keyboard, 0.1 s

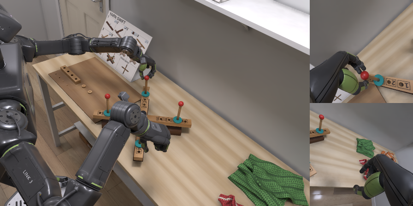R 62 704 550, -1 100 0, 95 1 32, 22, tips 15 21 124, 15 73 125, 7 44 74, -9 40 66, -21 39 59. L 33 814 1085, -1 100 0, -83 -1 -55, 25, tips 15 -26 124, 24 -67 125, 6 -65 126, -10 -42 60, -21 -40 55. Base. Camera 1023, 6 67 74, 100 -9 0

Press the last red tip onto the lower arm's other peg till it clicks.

R> x1 L> z6 ring 0 1 1
